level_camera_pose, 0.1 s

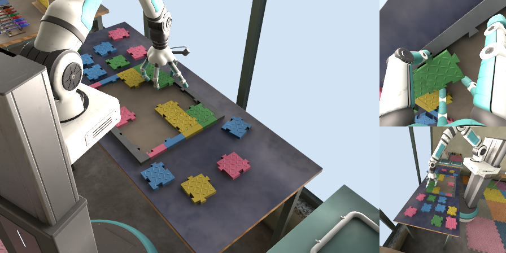R -83 902 1196, 1 100 0, -76 1 -65, 91, tips 0 -54 147, 110 -35 132, 31 44 147, -31 43 147, -110 -36 132. Base. Camera 938, 2 70 71, 100 -3 0
R479726549501600500424501435091t500500500i500500500m500500500r500500500l500500500 B500500500

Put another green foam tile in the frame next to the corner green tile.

R479726549501600500424501435089t500501500m499499500r500499500l499500499
